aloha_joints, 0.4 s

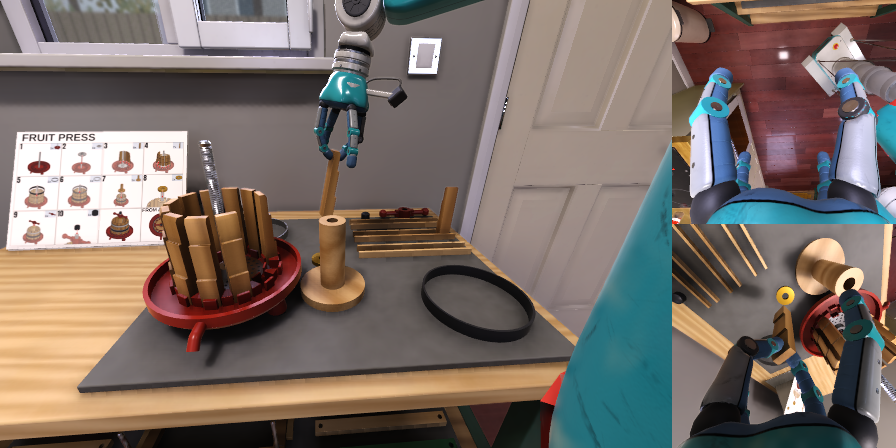R joints 90 87 -92 99 110 -69 -37, 470 -405 226, 11 16 -98, 43 88 19, 5, tips 0 -10 122, 76 0 121, 0 9 122, -76 0 122. L joints 91 71 -51 103 -69 113 -32, 411 289 403, 0 0 -100, 0 -100 0, 126, tips 0 73 123, 73 0 123, 0 -73 123, -73 0 123. Torso joints 431. Base. Head -46 24. Camera 141 -66 297, 63 -66 -41, -72 -70 0
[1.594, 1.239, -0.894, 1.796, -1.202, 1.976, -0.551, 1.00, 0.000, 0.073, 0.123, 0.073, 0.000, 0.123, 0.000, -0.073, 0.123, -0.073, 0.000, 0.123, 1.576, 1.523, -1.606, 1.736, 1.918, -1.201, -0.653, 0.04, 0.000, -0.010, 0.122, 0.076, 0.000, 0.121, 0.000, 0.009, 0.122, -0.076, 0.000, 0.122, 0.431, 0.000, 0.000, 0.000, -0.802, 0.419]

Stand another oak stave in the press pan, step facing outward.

[1.594, 1.239, -0.894, 1.796, -1.202, 1.976, -0.550, 1.00, 0.000, 0.073, 0.123, 0.073, 0.000, 0.123, 0.000, -0.073, 0.123, -0.073, 0.000, 0.123, 1.655, 1.490, -1.575, 2.033, 1.861, -1.110, 0.302, 0.00, 0.000, 0.010, 0.108, 0.076, 0.000, 0.121, 0.000, -0.019, 0.100, -0.075, 0.000, 0.122, 0.431, 0.000, 0.000, 0.000, -0.801, 0.419]
